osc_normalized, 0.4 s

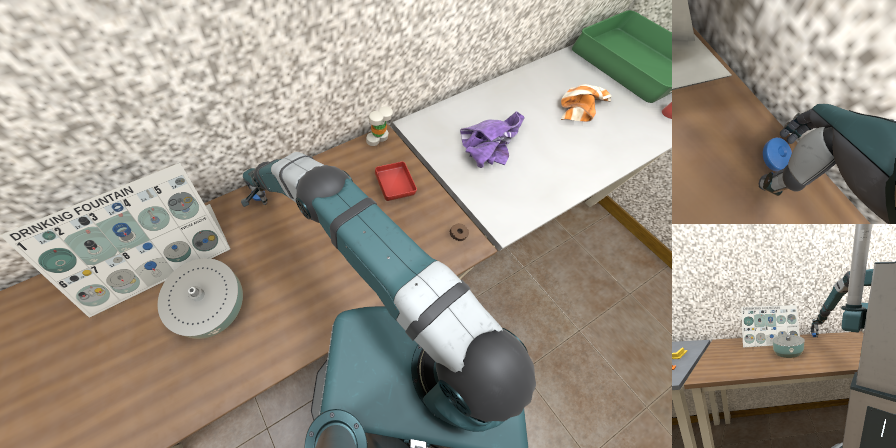R 553 529 24, 0 0 -100, 70 72 0, 65, tips 15 7 125, 22 87 125, 4 86 125. Base. Camera 4 183 923, 46 7 -88, 15 -99 0

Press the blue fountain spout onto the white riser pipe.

[-0.005, 0.001, 0.006, -0.001, -0.001, -0.015, -0.06, 0.000, 0.044, 0.000, 0.000, -0.062, 0.001, 0.000, -0.050, 0.001, 0.000, 0.000, 0.000]
